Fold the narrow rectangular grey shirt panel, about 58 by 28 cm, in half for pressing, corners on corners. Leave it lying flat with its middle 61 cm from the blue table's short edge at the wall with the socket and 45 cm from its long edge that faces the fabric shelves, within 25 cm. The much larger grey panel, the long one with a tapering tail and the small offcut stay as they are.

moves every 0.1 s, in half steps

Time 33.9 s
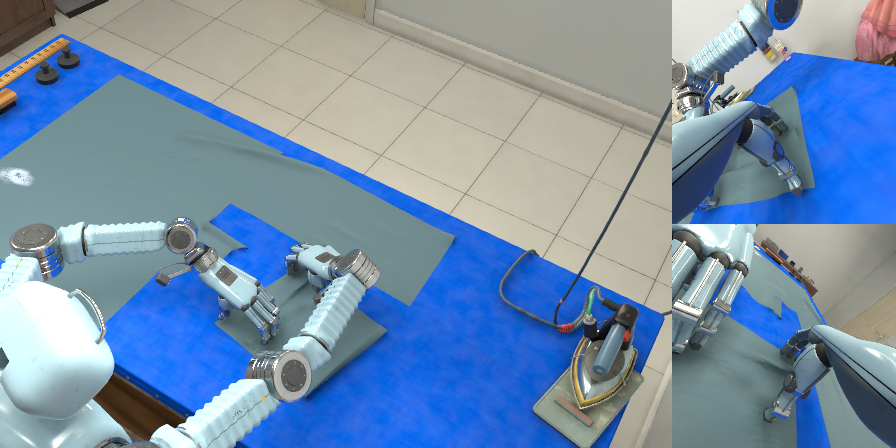C547 R502866542503600496442505581107t516527627i525650627m506652627r489649622l472651607e490820451 L468867512501600500413501549099t516468627i525352627m507352627r489354622l473353607e364821520

Rt500502499i500502500m500502500r500499500l501500500 L502502498t500503499i500498500m500494499r500496500l499494499
R498506502504498504500t500506500i500497501m500498500r501500500l500502499 L504502498t500504497m500498499l500497500
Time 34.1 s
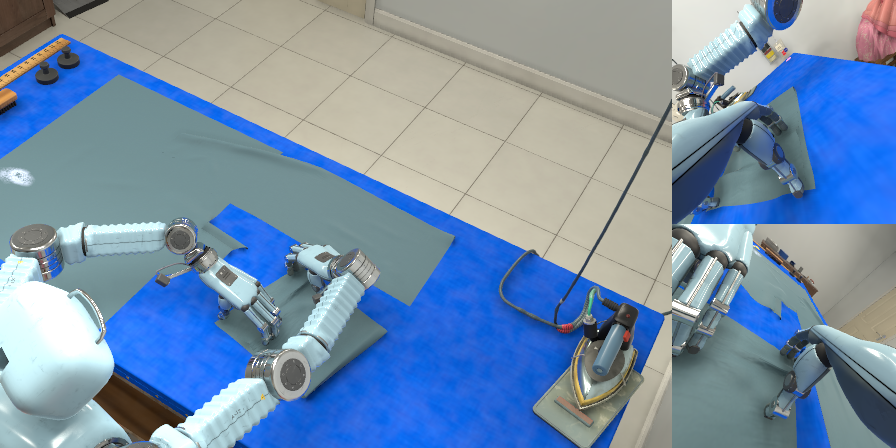C547 R502866542503600496441505581103t516531627i525649628m506651627r489647622l473651606e490820452 L468867512501600500413501549104t516471627i525351627m507349627r489351622l472349606e364821520

R502508498508498506500t500507502i500496501m500497501r500499500l500499500 L504502498t500509497i500498501m500499500r500496500l500496498
R502506496506500504500t500504502i500496501m500497501r500499500l500498500 L504500498t500511497l500498499
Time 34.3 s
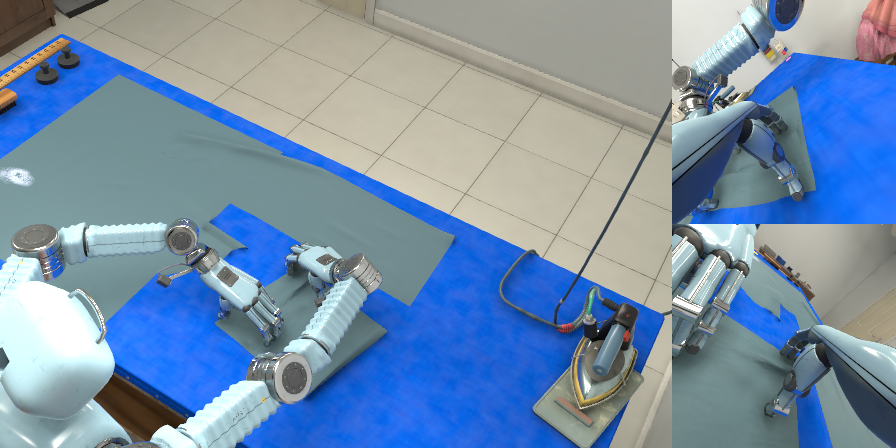C547 R502866542500600500441500581097t516535628i525646628m506649627r489647622l473649607e490821451 L469867512501600500413501549108t516476625i525349628m507349627r489349622l472347606e365821520

R504504494t500495500i500503500m500501500r500504500l500502499 L504500498t500503500i500498500m500499500r500497500e502494500
R504506494t500490498i500507499m500504500r500507500l500502500 L504500498t500497502l500499499
